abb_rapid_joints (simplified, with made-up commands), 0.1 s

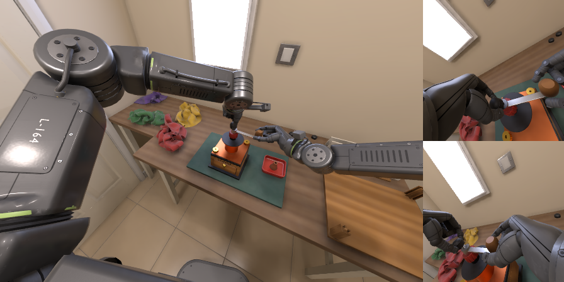R joints 120 47 -143 121 150 30 32, 545 -85 229, 22 91 -36, 97 -24 0, 18, tips 13 18 104, 13 61 105, 5 36 62, -8 34 56, -18 33 50. L joints 117 16 -112 96 77 -70 90, 562 4 247, 0 0 -100, -99 -11 0, 11, tips 13 -23 104, 12 -56 105, 6 -38 53, -8 -36 47, -18 -35 43. Torso joints 703. Base. Camera 135 13 576, 70 13 -70, 18 -98 0
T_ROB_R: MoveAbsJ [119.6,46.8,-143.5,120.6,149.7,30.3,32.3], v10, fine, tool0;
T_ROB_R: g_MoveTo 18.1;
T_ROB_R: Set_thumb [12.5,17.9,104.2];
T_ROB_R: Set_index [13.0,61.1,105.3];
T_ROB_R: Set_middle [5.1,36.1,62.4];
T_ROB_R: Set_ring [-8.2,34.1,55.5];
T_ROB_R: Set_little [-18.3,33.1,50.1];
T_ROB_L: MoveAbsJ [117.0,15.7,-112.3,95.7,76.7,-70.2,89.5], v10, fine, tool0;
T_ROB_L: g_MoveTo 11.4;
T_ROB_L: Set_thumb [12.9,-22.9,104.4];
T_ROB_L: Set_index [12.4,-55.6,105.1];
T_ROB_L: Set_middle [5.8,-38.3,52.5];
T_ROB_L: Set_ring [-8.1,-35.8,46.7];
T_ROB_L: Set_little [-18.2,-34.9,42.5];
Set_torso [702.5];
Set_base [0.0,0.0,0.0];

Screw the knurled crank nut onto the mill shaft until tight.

T_ROB_R: g_MoveTo 18.4;
T_ROB_R: Set_thumb [12.6,17.8,104.2];
T_ROB_R: Set_middle [5.8,36.2,62.0];
T_ROB_R: Set_ring [-9.0,34.1,55.6];
T_ROB_R: Set_little [-18.1,33.2,50.2];
T_ROB_L: MoveAbsJ [116.9,15.8,-112.4,95.8,76.5,-70.1,89.6], v10, fine, tool0;
T_ROB_L: g_MoveTo 0.0;
T_ROB_L: Set_thumb [13.2,-35.0,101.3];
T_ROB_L: Set_index [14.5,-44.0,101.9];
T_ROB_L: Set_middle [5.8,-37.9,53.0];
T_ROB_L: Set_ring [-8.2,-35.5,46.9];
T_ROB_L: Set_little [-18.0,-34.9,42.5];
Set_base [0.1,-0.1,0.0];
